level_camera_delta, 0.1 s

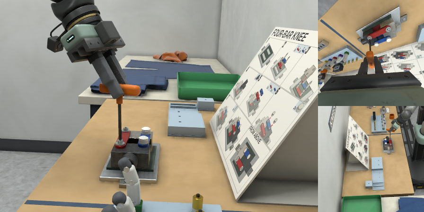R -64 129 607, 51 82 -25, 44 0 90, 17. Camera 282, 1 25 97, 100 -4 0

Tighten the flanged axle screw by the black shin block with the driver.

R500505500500501500494
